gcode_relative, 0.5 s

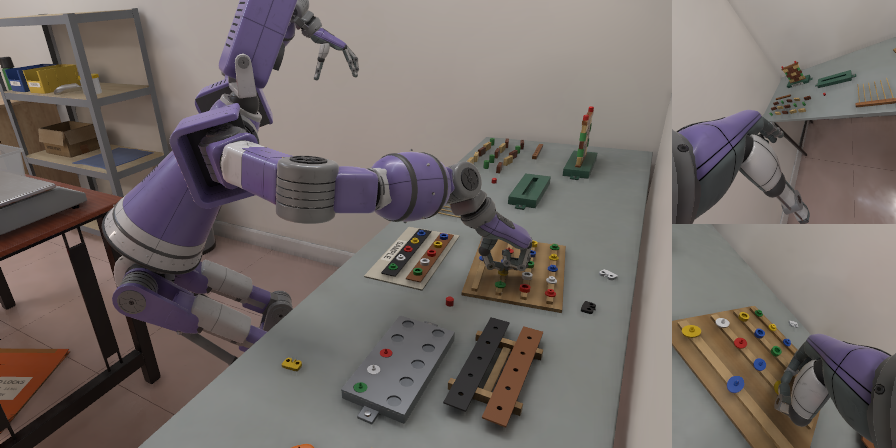R 609 -395 20, 0 0 -100, 97 -25 0, 0, tips 18 38 106, 19 51 108, 7 44 70, -10 40 62. L 391 349 309, 0 0 -100, -100 0 0, 96, tips 15 12 123, 21 -106 124, 4 -106 125, -13 -107 122. Camera 202 -1178 541, 9 90 -43, 99 -13 -6

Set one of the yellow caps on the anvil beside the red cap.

T1 G91 G1 X-42.6 Y-26.9 Z27.8 A-1.9 B0.5 C0.0 S0.0
T1 M100 (middle) -0.1 0.1 -1.0
T1 M100 (ring) 0.0 0.5 -1.2
